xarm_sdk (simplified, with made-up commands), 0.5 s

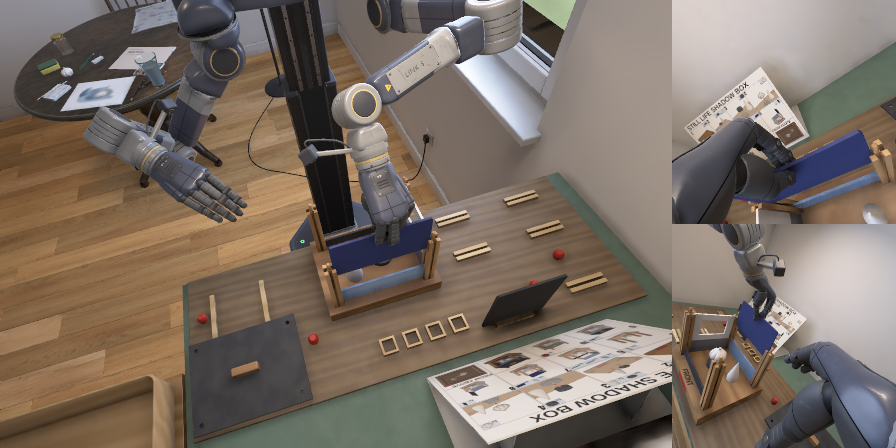R 410 -275 1156, 13 39 -91, 78 53 34, 96, tips 15 -12 123, 21 106 124, 4 106 125, -13 107 122, -28 104 102. L 577 -4 1120, 5 -1 -100, -99 -11 -5, 0, tips 15 -39 125, 24 -53 126, 7 -56 126, -10 -43 56, -22 -42 51. Base. Camera 953 -127 1708, -59 7 -80, 27 95 -12
right.set_servo_cartesian([410.1, -275.4, 1156.4, 159.7, -13.3, 129.3])
right.set_gripper_position(850)
right.move_thumb(15.0, -12.0, 123.1)
right.move_index(21.1, 105.6, 124.2)
right.move_middle(4.0, 106.3, 125.3)
right.move_ring(-12.5, 106.7, 121.6)
right.move_little(-28.1, 104.4, 102.2)
left.set_servo_cartesian([576.7, -4.3, 1120.1, -177.3, -1.1, -84.0])
left.set_gripper_position(2)
left.move_thumb(14.9, -39.2, 124.7)
left.move_index(24.3, -53.2, 126.4)
left.move_middle(6.7, -55.6, 125.7)
left.move_ring(-10.1, -42.7, 55.6)
left.move_little(-21.8, -41.7, 50.5)
base.move(0.0, 0.0, 0.0)

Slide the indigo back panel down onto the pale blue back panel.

right.set_servo_cartesian([410.2, -275.4, 1156.4, 159.8, -13.3, 129.3])
left.set_servo_cartesian([577.5, -4.3, 1054.0, -177.3, -1.2, -84.0])
left.move_thumb(17.7, -54.1, 119.7)
left.move_index(21.3, -43.2, 122.4)
left.move_middle(6.1, -50.2, 123.3)
left.move_ring(-10.2, -43.0, 55.3)
left.move_little(-21.4, -41.7, 50.5)
base.move(-0.2, -0.2, 0.0)
